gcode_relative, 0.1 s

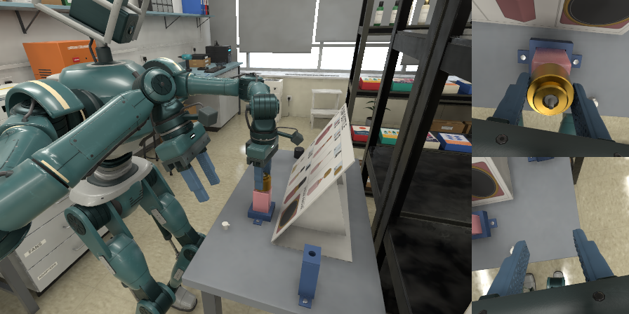R 434 -187 216, 41 4 -91, 11 -99 1, 51. L 485 25 116, 1 0 -100, -8 -100 0, 45. Base. Camera 654 -551 499, -35 81 -46, 92 39 -3

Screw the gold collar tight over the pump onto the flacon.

T2 G91 G1 X-0.2 Y-0.3 Z-0.1 A0.0 B0.0 C-11.7 S36.1
